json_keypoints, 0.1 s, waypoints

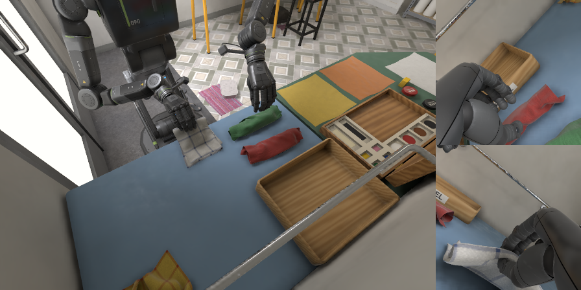R 501 -36 71, 73 5 -69, 68 5 73, 0, tips 15 39 123, 21 54 125, 4 54 125, -13 49 122, -27 51 109. L 603 166 152, 26 -9 -96, -91 33 -27, 24, tips 15 -27 124, 21 -67 125, 4 -66 125, -12 -67 122, -27 -69 109. Base. Camera 985 -205 663, -50 28 -82, 52 85 -2
{"right": {"points": [414.0, -42.6, 153.3, 494.2, -36.9, 63.7, 507.9, -35.9, 78.2], "thumb": [14.7, 39.0, 123.1], "index": [20.6, 53.7, 125.3], "middle": [3.8, 53.6, 124.6], "ring": [-12.6, 49.0, 121.9], "little": [-27.1, 50.7, 109.5]}, "left": {"points": [571.9, 177.5, 267.5, 582.7, 173.6, 146.0, 622.9, 159.2, 158.1], "thumb": [15.1, -27.1, 124.2], "index": [21.1, -66.6, 125.4], "middle": [4.1, -66.5, 125.1], "ring": [-12.2, -66.8, 121.6], "little": [-27.5, -68.7, 108.8]}, "base": [0.0, 0.0, 0.000]}

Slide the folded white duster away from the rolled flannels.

{"right": {"points": [449.4, -46.2, 203.1, 526.2, -40.6, 110.5, 540.4, -39.6, 124.5], "thumb": [16.1, 50.1, 119.1], "index": [20.1, 46.0, 122.2], "middle": [4.0, 51.1, 123.5], "ring": [-12.6, 48.9, 121.8], "little": [-27.2, 51.3, 109.5]}, "left": {"points": [572.0, 178.1, 267.6, 582.5, 173.7, 146.1, 622.6, 159.2, 158.2], "thumb": [15.0, -26.4, 124.3], "index": [21.1, -67.3, 125.0], "middle": [4.1, -66.2, 125.1], "ring": [-12.2, -67.3, 121.7], "little": [-28.0, -68.7, 109.7]}}
